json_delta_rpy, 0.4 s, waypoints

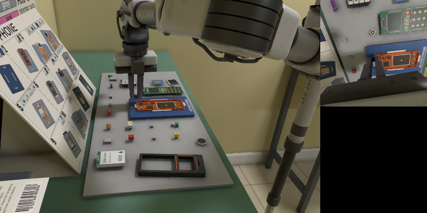R 670 -171 51, 1 0 -100, -99 -11 -1, 11. Camera 702 520 381, -13 -87 -47, -99 14 3

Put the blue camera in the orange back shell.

{"arm": {"position": {"x": -12.4, "y": 10.7, "z": -4.9}, "rotation": {"roll": 0.2, "pitch": 0.5, "yaw": -6.0}, "grip": 0.08}}
